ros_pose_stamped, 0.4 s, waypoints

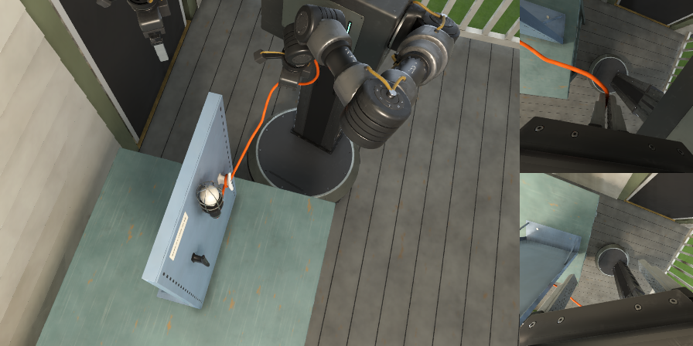R 401 -300 1354, -5 -2 -100, -67 -74 5, 110. L 263 -9 1217, -12 -14 -98, -95 -28 16, 6. Camera 861 269 2233, -31 -19 -93, -53 85 0
right_pose: {position: {x: 0.4009, y: -0.2998, z: 1.3544}, orientation: {x: 0.931, y: -0.363, z: -0.022, w: 0.017}}
right_gripper: {position: 0.1100}
left_pose: {position: {x: 0.2635, y: -0.0090, z: 1.2170}, orientation: {x: 0.801, y: -0.591, z: -0.005, w: 0.094}}
left_gripper: {position: 0.0060}

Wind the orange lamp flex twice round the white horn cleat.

right_pose: {position: {x: 0.3997, y: -0.2991, z: 1.3554}, orientation: {x: 0.932, y: -0.362, z: -0.018, w: 0.015}}
left_pose: {position: {x: 0.3115, y: 0.0057, z: 1.3417}, orientation: {x: 0.798, y: -0.601, z: 0.042, w: 0.032}}
left_gripper: {position: 0.0000}
